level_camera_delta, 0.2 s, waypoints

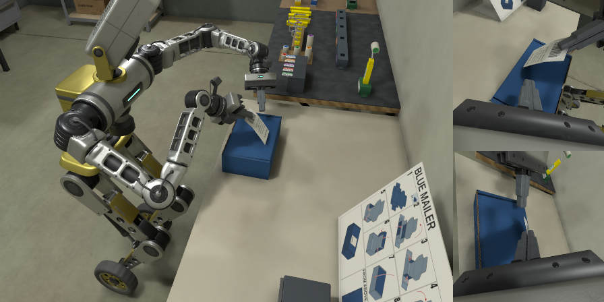R 63 701 963, 74 55 40, 65 -74 -17, 0. L 117 734 1053, 5 66 -75, -100 3 -5, 0. Base. Camera 1658, -1 66 75, 100 1 0

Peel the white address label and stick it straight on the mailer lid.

R504518503500500500499 L498500499500499500500 B500500500
